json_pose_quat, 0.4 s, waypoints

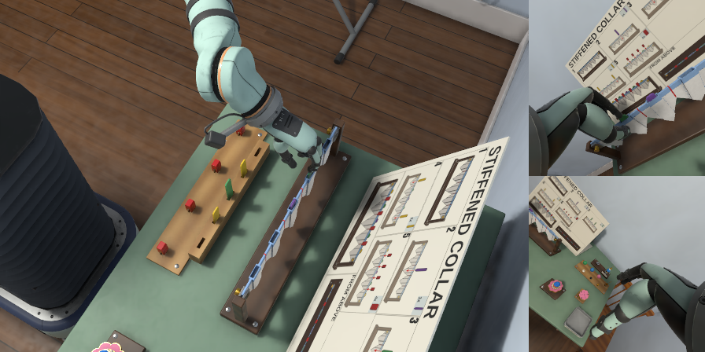R 467 -287 383, 0 0 -100, 100 0 0, 81, tips 13 -10 103, 18 89 104, 3 90 105. L 672 210 136, 16 0 -99, -97 -16 -16, 8, tips 12 -25 104, 13 -55 105, 5 -36 60. Camera 819 -183 904, -22 40 -89, 88 48 0
{"right": {"position": [0.467, -0.287, 0.383], "rotation": [0.001, -0.707, -0.707, 0.000], "gripper": 0.081, "thumb": [0.013, -0.010, 0.103], "index": [0.018, 0.089, 0.104], "middle": [0.003, 0.090, 0.105]}, "left": {"position": [0.672, 0.210, 0.136], "rotation": [0.053, -0.758, 0.647, -0.061], "gripper": 0.008, "thumb": [0.012, -0.025, 0.104], "index": [0.013, -0.055, 0.105], "middle": [0.005, -0.036, 0.060]}}

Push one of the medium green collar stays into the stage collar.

{"left": {"position": [0.671, 0.209, 0.121], "rotation": [0.049, -0.758, 0.647, -0.058], "gripper": 0.007, "index": [0.013, -0.053, 0.105], "middle": [0.005, -0.037, 0.062]}}
